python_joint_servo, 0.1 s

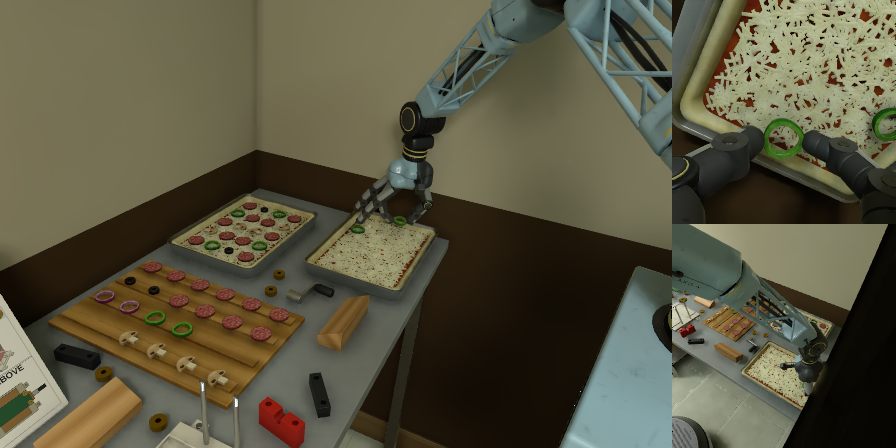R joints 44 58 12 82 -16 36 -68, 712 -479 947, 9 -6 -99, 74 68 3, 31, tips 0 -29 176, 30 112 166, 0 25 178, -30 112 166. Torso joints 667. Camera 175 573 1515, 51 -72 -46, -79 -61 8
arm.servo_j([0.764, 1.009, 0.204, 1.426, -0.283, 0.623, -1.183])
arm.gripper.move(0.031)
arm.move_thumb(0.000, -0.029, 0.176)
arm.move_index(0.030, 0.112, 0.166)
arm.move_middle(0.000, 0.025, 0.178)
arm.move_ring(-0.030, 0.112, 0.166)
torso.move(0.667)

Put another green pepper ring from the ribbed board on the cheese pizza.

arm.servo_j([0.764, 1.017, 0.203, 1.426, -0.284, 0.615, -1.182])
arm.gripper.move(0.016)
arm.move_thumb(0.000, -0.026, 0.175)
arm.move_middle(0.000, 0.022, 0.177)
